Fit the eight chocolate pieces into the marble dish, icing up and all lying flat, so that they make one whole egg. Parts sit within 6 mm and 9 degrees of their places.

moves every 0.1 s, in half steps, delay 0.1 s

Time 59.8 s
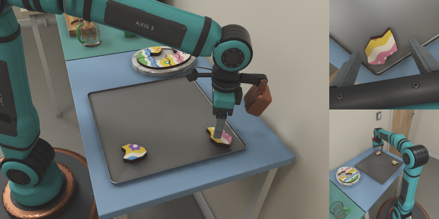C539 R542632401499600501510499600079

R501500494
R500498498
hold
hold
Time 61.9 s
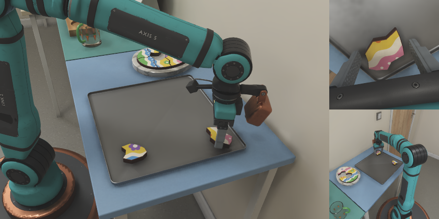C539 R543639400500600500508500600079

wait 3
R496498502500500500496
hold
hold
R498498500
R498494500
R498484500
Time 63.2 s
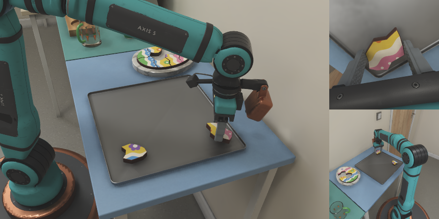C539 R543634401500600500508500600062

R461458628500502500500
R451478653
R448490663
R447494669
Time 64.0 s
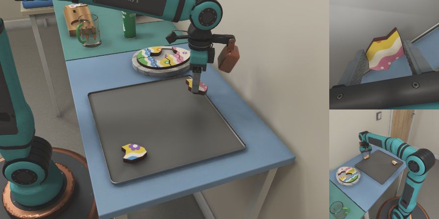C539 R529627446500600500510500600062

R445500670
R446498671502502500500
R446498671
R447500671502502500500
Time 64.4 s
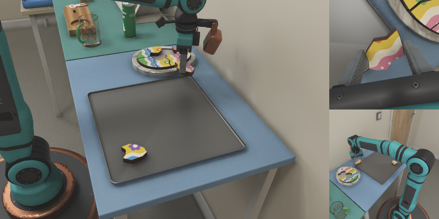C539 R521627473500600499511501599062

R445504671502502500500
R447510667
R450516657502504500500
R461514624
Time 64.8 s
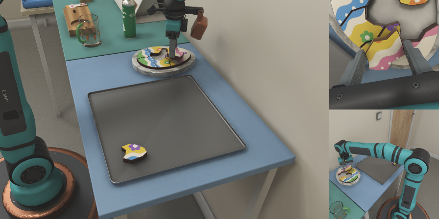C539 R512628502500600499512500599062

R471512588
R482506549
hold
hold
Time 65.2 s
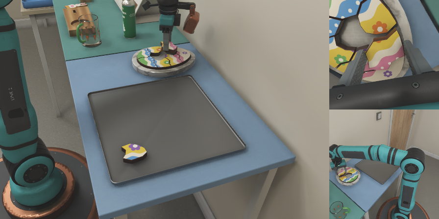C539 R508630513500600500514500599062

hold
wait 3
R502498498
R501498496
hold
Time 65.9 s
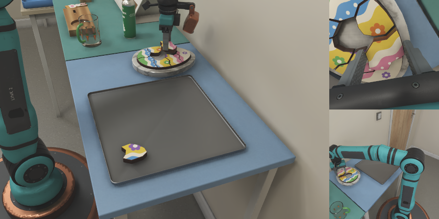C539 R508630514500600500514500599062

hold
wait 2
R498500498
R498504498
R500506498
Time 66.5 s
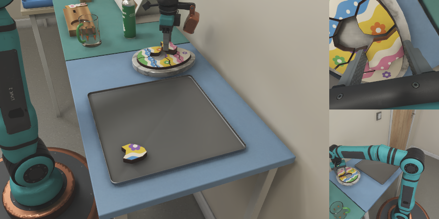C539 R508631513500600500514500599062

R500508498
R500510498
R498510498
R498510498
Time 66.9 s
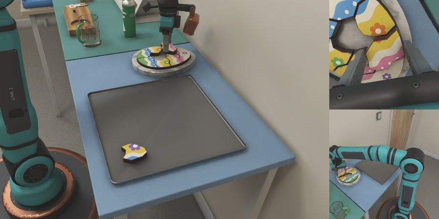C539 R508632513500600500514500599062

R498510498
R500508498
R500506500
R500502500500500500510
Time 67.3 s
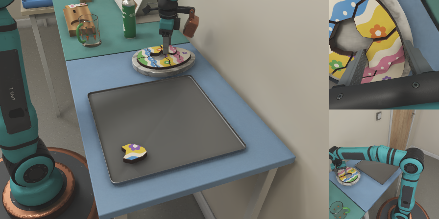C539 R508634513500600500514500599062

R498500500500500500506
R498498498
hold
R500496498
R500492498
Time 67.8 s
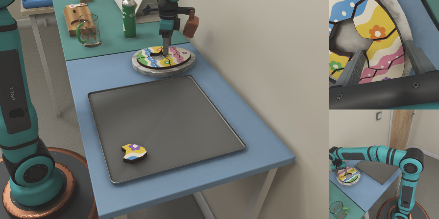C539 R508635513500600500514500599068

R500490498
R498492498
hold
hold
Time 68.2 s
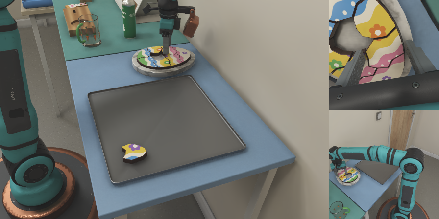C539 R508634513500600500514500599068

hold
R499490496
R496480488500498500503
R492468459500494500500
R486462425500490500500
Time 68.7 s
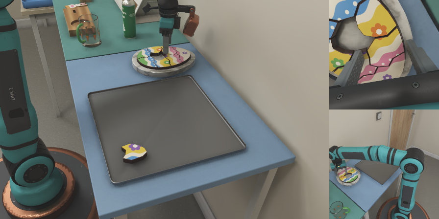C539 R508632513500600500513500599071

R481468383500484500500
R476478356500480500500
R473490340500478500500
R471494333500478500500
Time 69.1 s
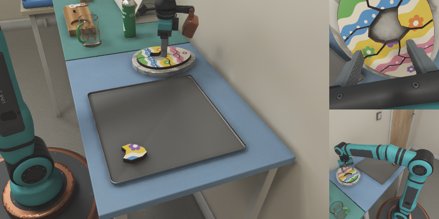C539 R505628492500600500503500600071

R471498333498478500500
R470498332498478500500
R471498331498478500500
R470498330498478498500
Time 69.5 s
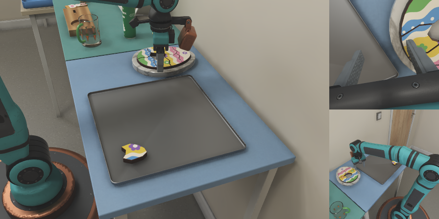C539 R501628466500600501491499600071

R471498329498478498500
R470500329498478500500
R471498330498478500500
R471498330498478500500
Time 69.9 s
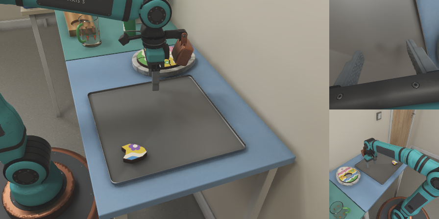C539 R496628440500600501480499598071

R470498330498478500500
R469498330498478500500
R470502330498478499500
R470506330498476499500
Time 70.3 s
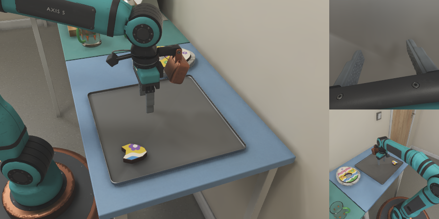C539 R493628417500600501469499595071

R472516334496478501500
R473522343496478500500
R478522374497484501500
R482518411497488501500
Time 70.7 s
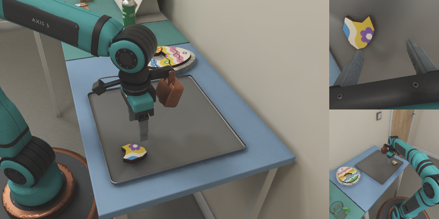C539 R488631389500600501457499590071

R490510451
hold
R498500490
hold
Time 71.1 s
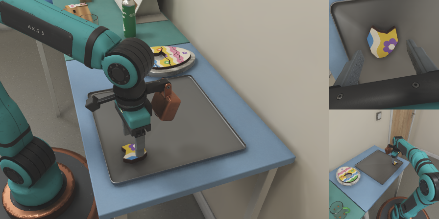C539 R487632383500600500455500589071

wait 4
R497498501
R496498503
hold
hold
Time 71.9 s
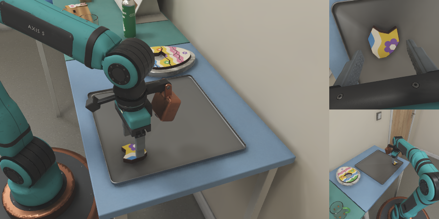C539 R487632383500600500455500589071

hold
hold
R500510500
R500520500
R500528500
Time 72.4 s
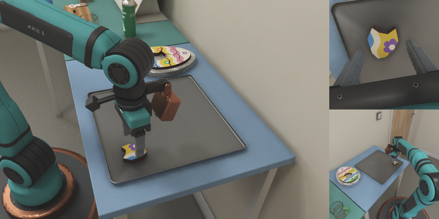C539 R487633383500600500455500589071

R497528501
R497524501
R497518501
hold
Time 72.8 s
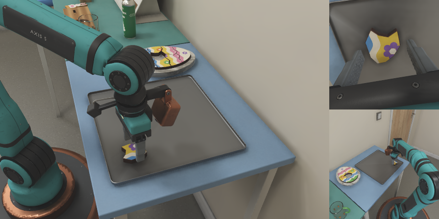C539 R487637383500600500455500589071

hold
R498500499
R498498499501500498481
hold
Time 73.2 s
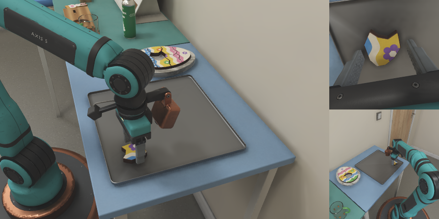C539 R487639383500600500455500589071

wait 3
R498498499500500500496
hold
hold
R497484501
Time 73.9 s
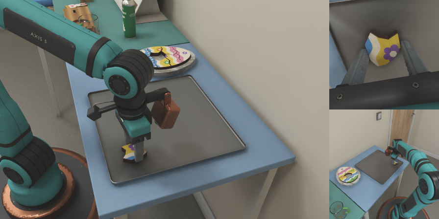C539 R487639383500600500455500589054

R499468506
R501444525500508500500
R503432551500518500500
R509440594500534500500
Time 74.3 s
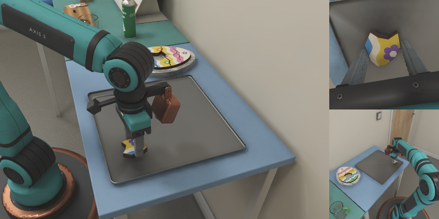C539 R487634385500600500456500590054

R514460632500546500500
R517480658500556500500
R517492670500560500500
R517496676502562499500
